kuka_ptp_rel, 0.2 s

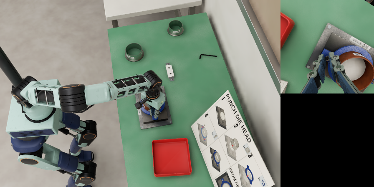R joints 39 55 56 94 -51 60 -16, 561 -23 70, 0 0 -100, -75 66 0, 12. Torso joints 340. Base. Camera 561 -768 1446, -4 53 -85, 100 -5 -8

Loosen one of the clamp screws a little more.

PTP_REL {A1 1.75, A2 2.25, A3 3.56, A4 0.03, A5 -3.05, A6 2.15, A7 -22.97}
GRIP(6.9)
